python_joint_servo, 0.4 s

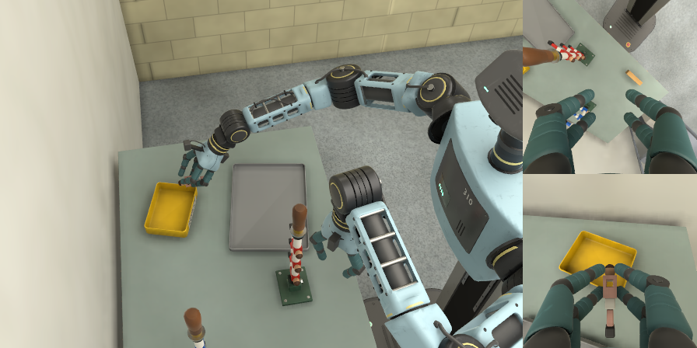R joints 49 50 -57 64 64 -39 95, 666 -391 111, 64 7 -77, 11 -99 0, 11, tips 18 -14 130, 19 14 131, -19 14 131, -19 -14 131. L joints 108 34 -78 109 -69 105 -151, 384 84 419, 1 0 -100, -64 77 0, 41, tips 19 29 131, 19 -28 131, -19 -29 131, -19 29 131. Torso joints 722. Base. Camera 615 596 1403, -9 -60 -80, -99 17 -1
right.servo_j([0.851, 0.865, -0.994, 1.123, 1.118, -0.679, 1.657])
right.gripper.move(0.011)
right.move_thumb(0.018, -0.014, 0.130)
right.move_index(0.019, 0.014, 0.131)
right.move_middle(-0.019, 0.014, 0.131)
right.move_ring(-0.019, -0.014, 0.131)
left.servo_j([1.889, 0.591, -1.367, 1.896, -1.197, 1.833, -2.632])
left.gripper.move(0.041)
left.move_thumb(0.019, 0.029, 0.131)
left.move_index(0.019, -0.028, 0.131)
left.move_middle(-0.019, -0.029, 0.131)
left.move_ring(-0.019, 0.029, 0.131)
torso.move(0.722)
base.move(0.000, 0.000, 0.000)

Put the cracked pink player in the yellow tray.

right.servo_j([0.851, 0.864, -0.994, 1.122, 1.117, -0.679, 1.657])
right.move_thumb(0.018, -0.014, 0.131)
right.move_middle(-0.019, -0.022, 0.108)
right.move_ring(-0.019, 0.022, 0.108)
left.servo_j([1.889, 0.591, -1.368, 1.896, -1.197, 1.833, -2.633])
left.move_ring(-0.019, 0.028, 0.131)
base.move(0.005, 0.002, 0.000)
